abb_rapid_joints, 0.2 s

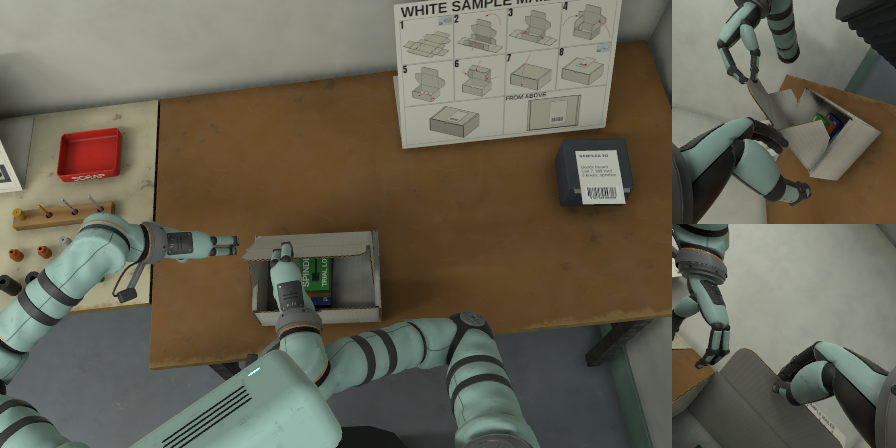R joints 55 13 -61 134 22 -139 110, 410 33 262, 70 9 -71, 70 9 71, 0, tips 13 39 102, 16 49 104, 4 48 105. L joints 45 66 -30 116 114 -68 -27, 465 167 191, 31 -14 -94, -3 99 -16, 53, tips 13 -6 104, 18 -72 105, 4 -72 105. Torso joints 246. Base. Camera 23 -119 1189, 43 7 -90, -3 -100 -9
T_ROB_R: MoveAbsJ [54.8,12.8,-60.6,133.9,22.4,-138.7,109.6], vmax, fine, tool0;
T_ROB_R: g_MoveTo 0.0;
T_ROB_R: Set_thumb [13.5,39.4,102.4];
T_ROB_R: Set_index [15.7,48.8,104.2];
T_ROB_R: Set_middle [4.0,47.7,104.9];
T_ROB_L: MoveAbsJ [44.9,65.8,-29.7,116.0,113.6,-67.6,-27.2], vmax, fine, tool0;
T_ROB_L: g_MoveTo 52.9;
T_ROB_L: Set_thumb [13.0,-6.4,104.2];
T_ROB_L: Set_index [17.7,-71.7,105.3];
T_ROB_L: Set_middle [3.8,-72.1,105.4];
Set_torso [246.4];
Set_base [0.0,0.0,0.0];

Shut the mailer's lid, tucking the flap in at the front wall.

T_ROB_R: MoveAbsJ [54.7,12.8,-60.5,134.0,22.4,-138.7,109.7], vmax, fine, tool0;
T_ROB_R: Set_thumb [17.5,66.4,84.4];
T_ROB_R: Set_index [16.7,29.2,94.4];
T_ROB_R: Set_middle [4.0,33.7,97.9];
T_ROB_L: MoveAbsJ [54.9,62.1,-36.8,104.9,122.1,-77.5,-24.5], vmax, fine, tool0;
T_ROB_L: g_MoveTo 53.2;
T_ROB_L: Set_thumb [13.2,-5.8,104.5];
T_ROB_L: Set_index [17.7,-71.8,105.0];
T_ROB_L: Set_middle [3.7,-71.6,105.3];
Set_base [0.0,-0.2,0.0];
